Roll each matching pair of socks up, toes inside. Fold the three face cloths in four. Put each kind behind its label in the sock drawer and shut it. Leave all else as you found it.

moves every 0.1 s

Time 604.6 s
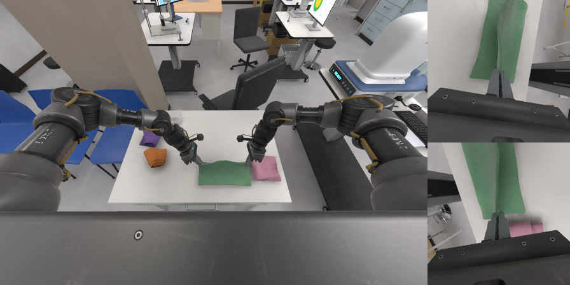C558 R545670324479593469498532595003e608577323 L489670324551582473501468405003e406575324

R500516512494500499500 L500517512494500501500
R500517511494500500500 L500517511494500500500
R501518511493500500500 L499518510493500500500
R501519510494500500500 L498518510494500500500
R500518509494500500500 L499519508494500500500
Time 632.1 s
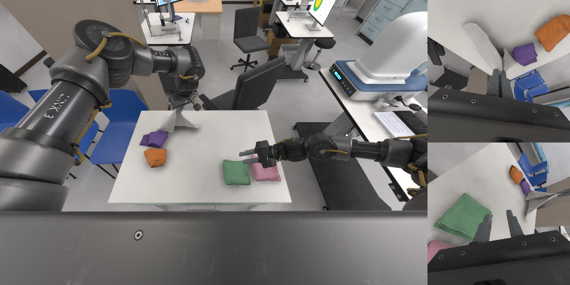C558 R534649324417555511456425549033e642581292 L458634383466592519422484439003e443542332

R489498502494511507500 L507482492491517501500
R490498501494511506500 L507482492491517501500
R490498502494510506500 L507482492491517501500
R490498502493510507500 L506483492491517501500
R491499502493510507500 L505484492491517501500
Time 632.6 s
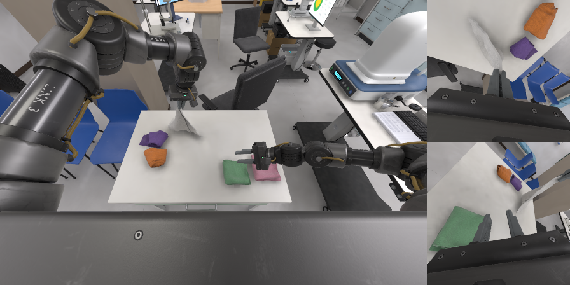C558 R529648325414548520475428564033e641587290 L462625379470594514409476467003e444533331

R491499501493510506500 L505484492491517501500
R490499501494510506500 L504484492492517501500
R490499501494510506500 L503485491492517501500
R490499502494511507500 L502485491492517500500
R490498502494511506500e494511498 L502485491492517500500
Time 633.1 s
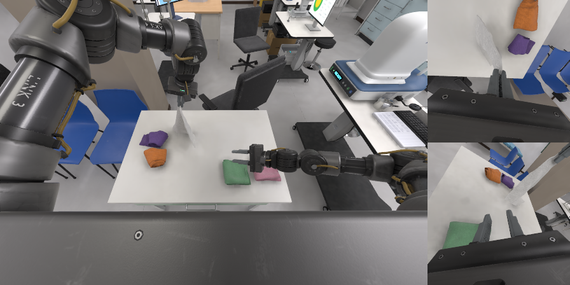C558 R524647326414541530494434575033e639593287 L464617375472595509404472499003e443526330

R490499502493510506500 L502485492492517500500
R490499502493510506500 L502486492492517499500
R491500501493510507500 L502487491492517499500
R491498501494510507503 L502486491493517499500
R490498501494510506500 L502486491493518499500
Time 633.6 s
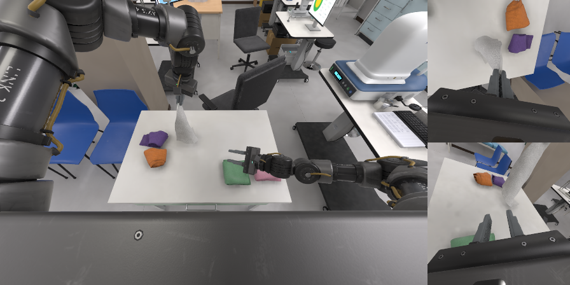C558 R520647327416536540515444582033e636600286 L465610370475597505408475530003e442520328

R490499502494511506500 L502486491493518498500
R490499502493511506500 L501487491493518499500
R490499502493510507500 L501487491492517499500
R490498502494510506500 L501489492492517499500
R491499501494510506500 L501490492493518499500
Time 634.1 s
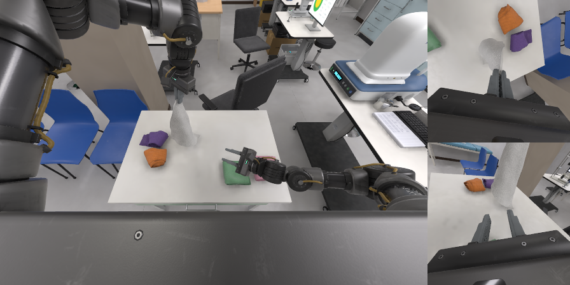C558 R515647328420533550534456583036e631608283 L466604366478598500421482559003e441514326

R490498501493510506500 L501491493493518498500
R490499501493510507500 L501491493493517498500
R490499502494511506500 L500492494493517497500
R491499502494511506500 L500493494494518497500
R491499502494510506500 L500494494494518497500
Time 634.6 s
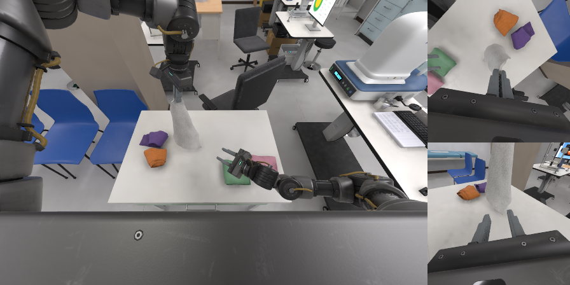C558 R510646328427531560553470579036e624617280 L466600363481598495442493581003e439510324

R490499502493510507500 L500493494494518497500e498489494
R490499502493510507500 L500494494494518497500
R490498502493510506500e480517494 L499494494494518497500
R491498501494510506500e478517494 L499494494494517496500
R490498501494511506503 L498495495494517496500
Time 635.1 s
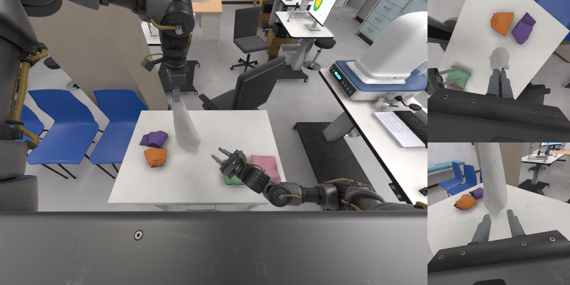C558 R505645329434531569568486572036e615625277 L466597360484598491470504595003e438505322

R490500501493511506500 L498496495494518497500
R490499502493510506500 L498496496494518497500
R493499502495508505500 L499497496495514497500
R495499501497506504500 L500498497497510498500
R497500500498504502500 L500500498498506499500
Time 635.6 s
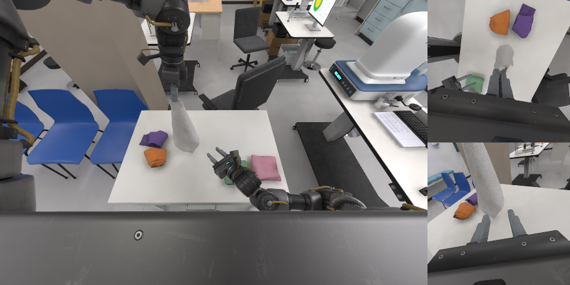C558 R501645330442532575579499561039e604632272 L466595358486598486496513599003e438503320

hold
L500500500
hold
hold
hold
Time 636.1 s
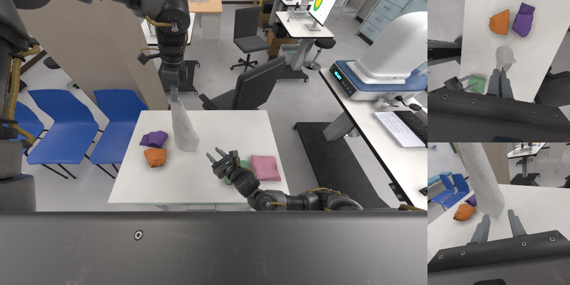C558 R501645330443533576580500560039e603633271 L466595358486598486498514599003e438503320

hold
hold
hold
hold
hold
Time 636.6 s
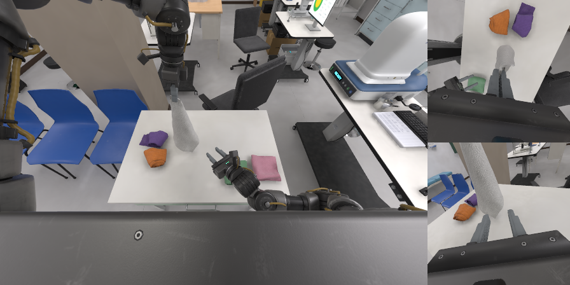C558 R501645330443533576580500560039e603633271 L466595358486598486498514599003e439503320

R500500500
hold
hold
hold
hold
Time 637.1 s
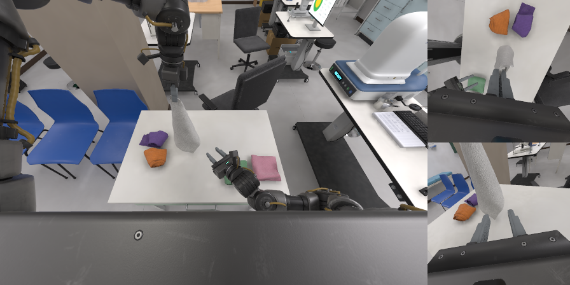C558 R501645330443533576580500560039e603633271 L466595358486598486498514599003e438503320

hold
hold
hold
hold
hold
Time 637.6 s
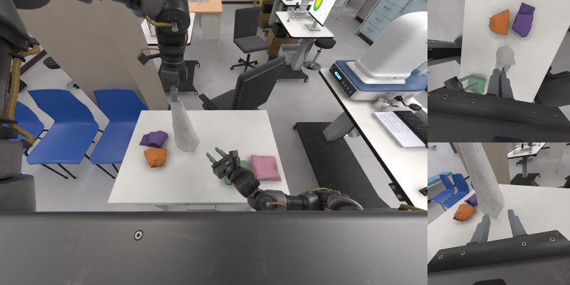C558 R501645330443533576580500560039e603633271 L466595358486598486498514599003e438503320

hold
hold
hold
hold
hold
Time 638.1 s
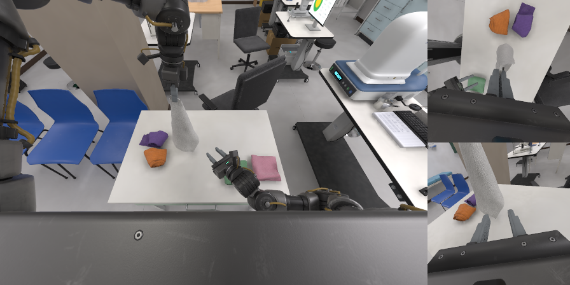C558 R501645330443533576580500560039e603633271 L466595358486598486498514599003e438503320

hold
hold
hold
hold
hold
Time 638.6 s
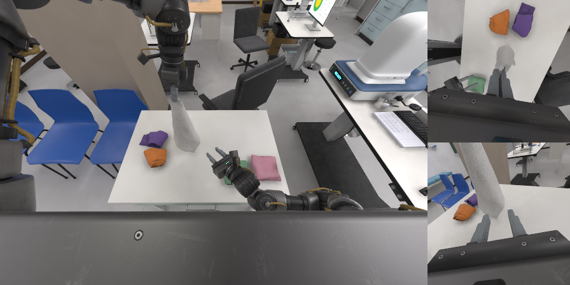C558 R501645330443533576580500560039e603633271 L466595358486598486498514599003e438503320

hold
hold
hold
hold
hold
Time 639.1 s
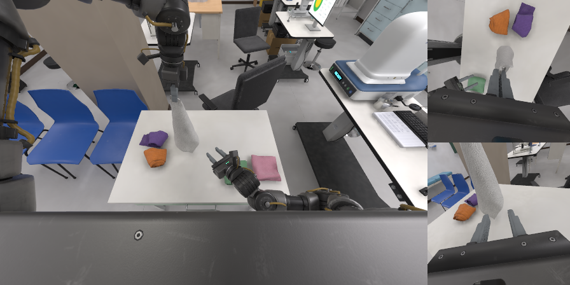C558 R501645330443533576580500560039e603633271 L466595358486598486498514599003e438503320

hold
hold
hold
hold
hold
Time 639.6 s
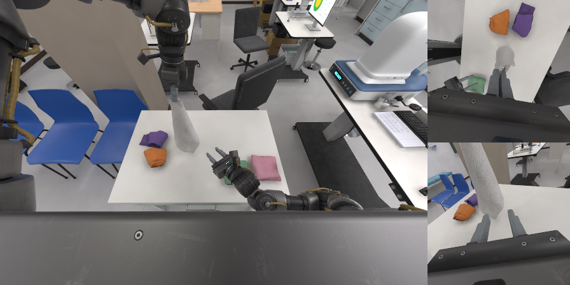C558 R501645330443533576580500560039e603633271 L466595358486598486498514599003e438503320

hold
hold
hold
hold
hold
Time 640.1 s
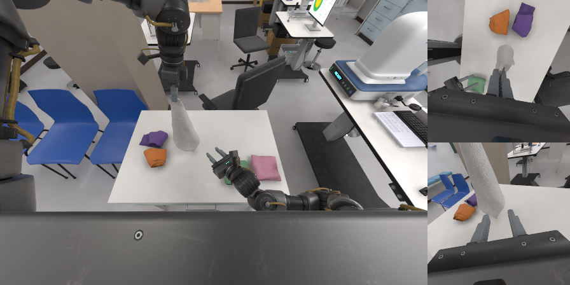C558 R501645330443533576580500560039e603633271 L466595358486598486498514599003e438503320

hold
hold
hold
hold
hold
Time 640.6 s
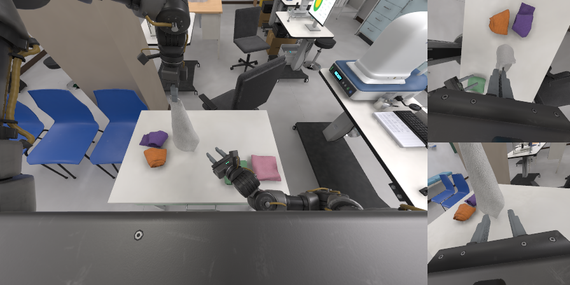C558 R501645330443533576580500560039e603633271 L466595358486598486498514599003e438503320

hold
hold
hold
hold
hold
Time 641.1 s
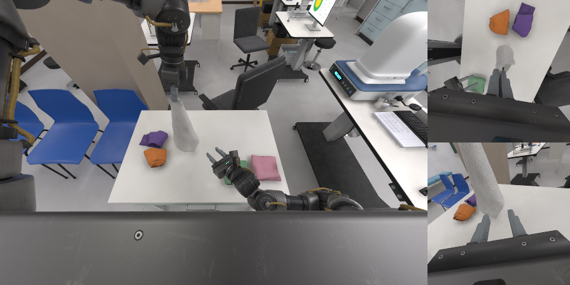C558 R501645330443533576580500560039e603633271 L466595358486598486498514599003e438503320

hold
hold
hold
hold
hold
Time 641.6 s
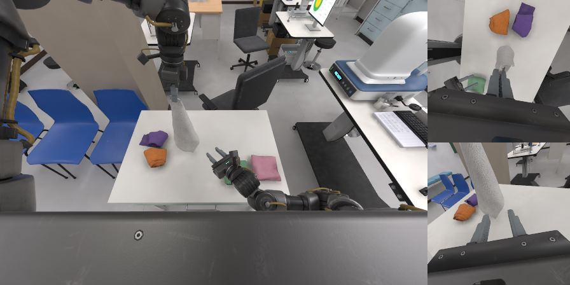C558 R501645330443533576580500560039e603633271 L466595358486598486498514599003e438503320

hold
hold
hold
hold
hold
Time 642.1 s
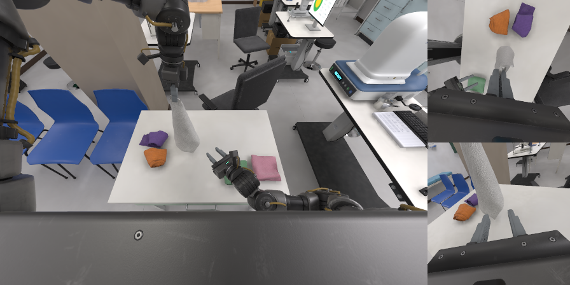C558 R501645330443533576580500560039e603633271 L466595358486598486498514599003e438503320

hold
hold
R500500501500498500500 L499500500501503501500
R501500503500497500500 L499500500503506502500
R501500505500495500500 L499499500504509503500
R501500506500493500500 L499499500505511503500
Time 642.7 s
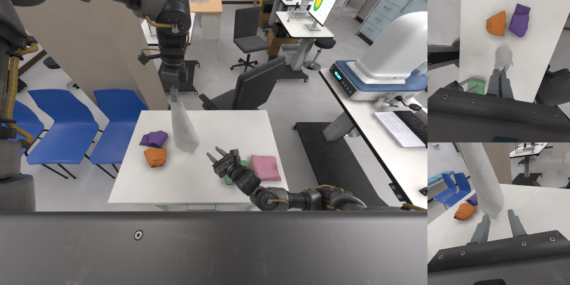C558 R501645331440533573578500563039e606631274 L465595358483598490504511599003e439502320

R502500506500492500500 L498499501506512504500e500495498
R502501506500492500500 L497500501506513504500e497499500
R501501506500492500500 L497500501506513504500
R501501506500492500500 L498500500505513504500
R501500507500492500500 L498499500506513504500
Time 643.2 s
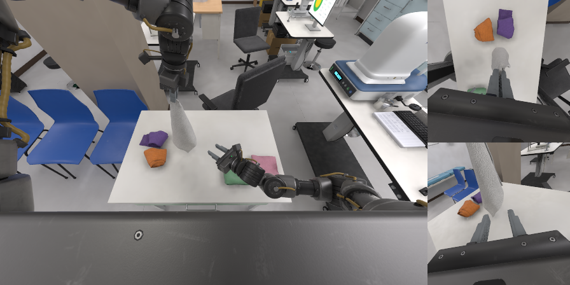C558 R501646334431532565569500573039e614623283 L464595358476597504525502597003e439500318

R502500506500492500500 L498499500506513504500
R502501506500492500500 L498499501506512505500
R501501506500492500500 L498500501505512505500
R501501507500492500500 L498500501504512506500
R502500507500492499500 L498499501504512507500
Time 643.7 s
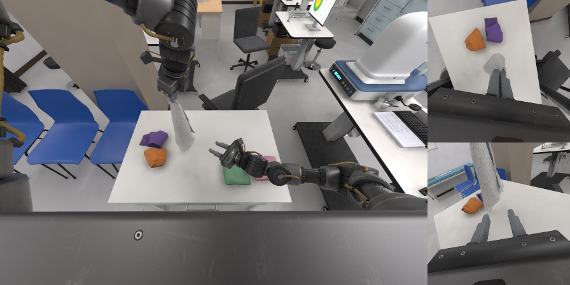C558 R502646337423532556559500581039e618615289 L463595359470594518545497589003e441497317

R502500506500492499500 L498499500504512507500
R502500506500492500500 L498499500505512507500
R501501506499492500500 L498500500505512507500
R501501506499493500500e503486512 L498500500504512507500
R501501507500493500500 L497500501504512507500
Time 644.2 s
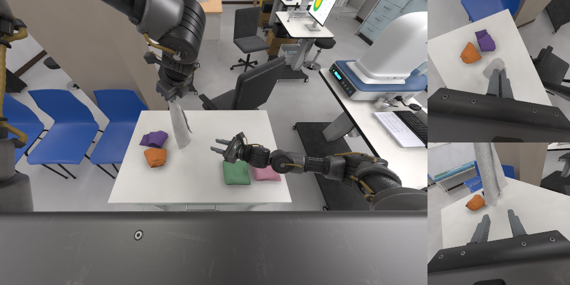C558 R503646341417533545547500588039e620608295 L462595359464588531562498578003e445495315

R501501506500493500500 L498500501504511507500
R501501505500493500500 L499500500503509506500
R502500503500495500500 L500499500503507505500
R501500501 L499499500
L499500500501502501500
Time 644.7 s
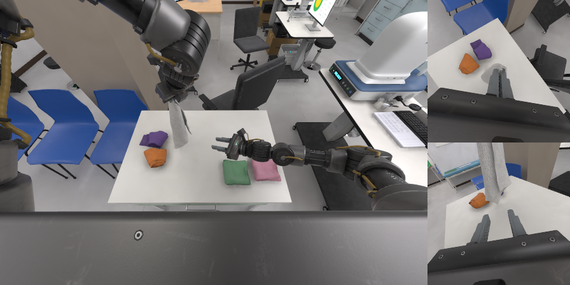C558 R503647343413532537539500592039e621605298 L462595359461582541573500569003e449495314

hold
L500500500
hold
hold
hold
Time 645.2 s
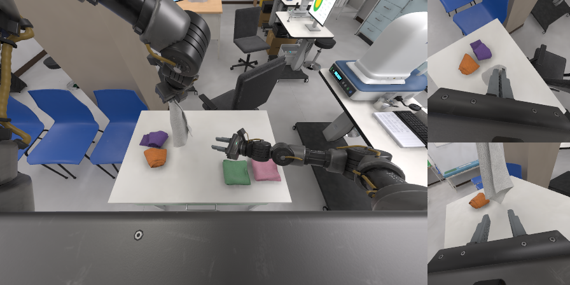C558 R503647343413532537539500592039e621605298 L462595359461582541573500568003e449495314

hold
R500500500
hold
hold
hold
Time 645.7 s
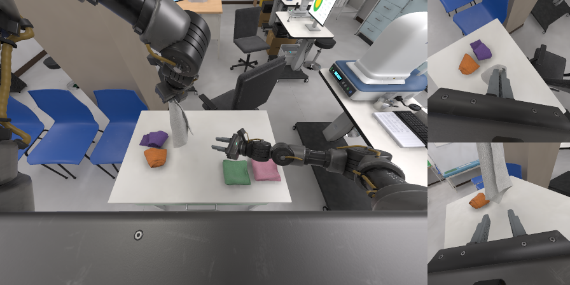C558 R503647343413532537539500592039e621605298 L462595359461582541573500568003e449495314

hold
hold
hold
hold
hold
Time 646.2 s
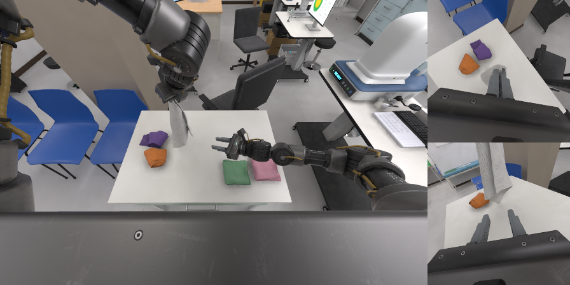C558 R503647343413532537539500592039e621605298 L462595359461582541573500568003e449495314

hold
hold
hold
hold
hold
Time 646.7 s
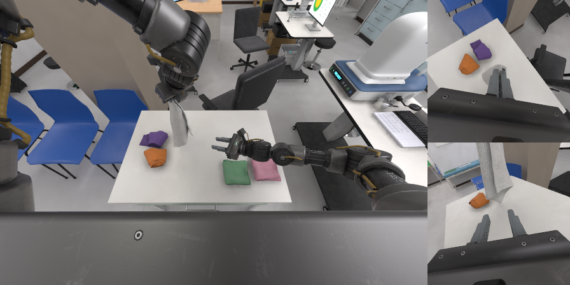C558 R503647343413532537539500592039e621605298 L462595359461582541573500568003e449495314

hold
hold
hold
hold
hold
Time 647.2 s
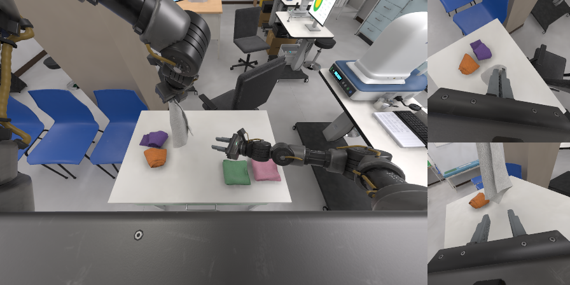C558 R503647343413532537539500592039e621605298 L462595359461582541573500568003e449495314

hold
hold
hold
hold
hold
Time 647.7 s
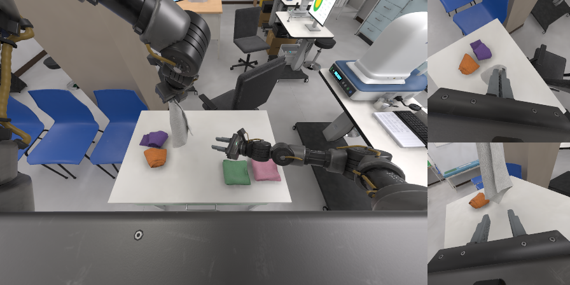C558 R503647343413532537539500592039e621605298 L462595359461582541573500568003e449495314

hold
hold
hold
hold
hold
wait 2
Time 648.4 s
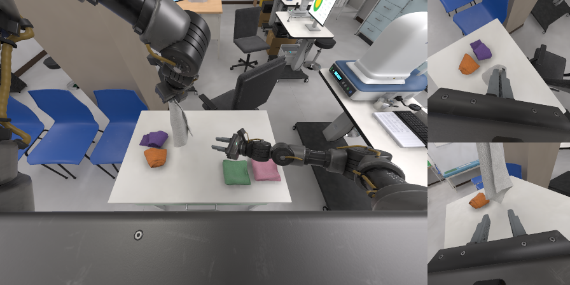C558 R503647343413532537539500592039e621605298 L462595359461582541573500568003e449495314

hold
L499500500501501497500
L499500500503501495500
L498499500505501491500e474500502
L497499500506501489500e464504504
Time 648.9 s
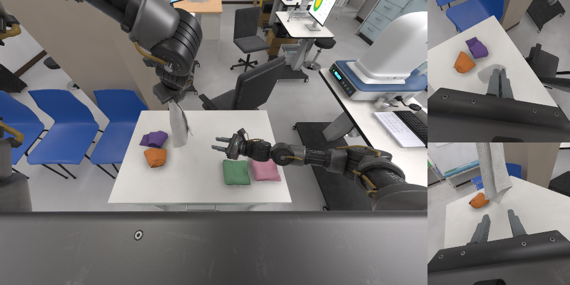C558 R503647343413532537539500592039e621605298 L461595360467583545573493568003e444494314

L496499501507502487500
L497499501508502487500
L498499501508502487500e462507502
L499499500508502487500e458513504
L497499501508501487500
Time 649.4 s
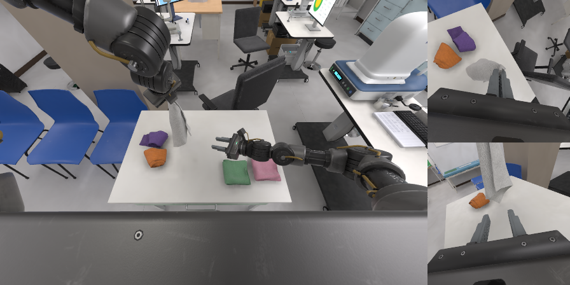C558 R503647343413532537539500592039e621605298 L460595360488581557571466562003e424498316

L496499501507501487500
L497499501506501489500
L499498500505501492500
hold
L501499500501500498500
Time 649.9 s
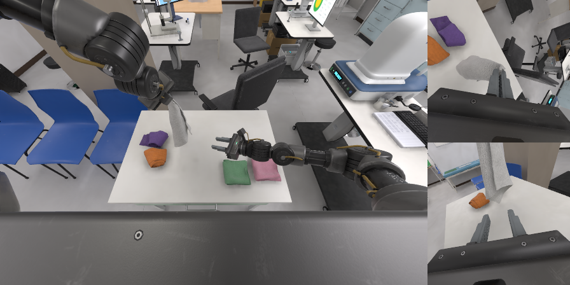C558 R503647343413532537539500592039e621605298 L459594360500577564566452558003e413501315

hold
hold
hold
hold
hold
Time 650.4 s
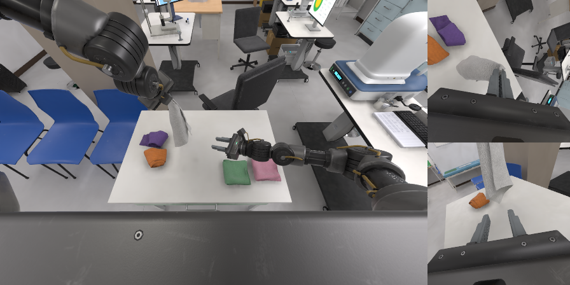C558 R503647343413532537539500592039e621605298 L459594360500577564565452558003e412501315

hold
hold
hold
hold
hold
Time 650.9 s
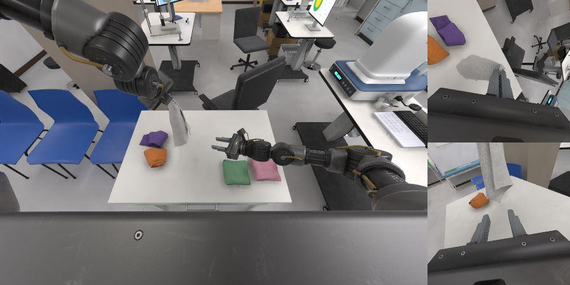C558 R503647343413532537539500592039e621605298 L459594360500577564565452558003e412501315

hold
hold
hold
hold
hold
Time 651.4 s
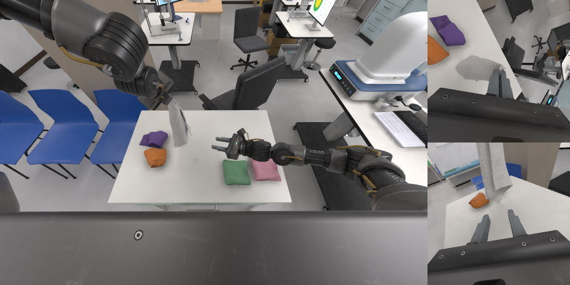C558 R503647343413532537539500592039e621605298 L459594360500577564565452558003e412501315

hold
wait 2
L501500500499497499500
R501500500500501500500 L502500501497492499500
R502500500500502500500 L503499501495487498500
R503500499500503500500 L505499501493483498500
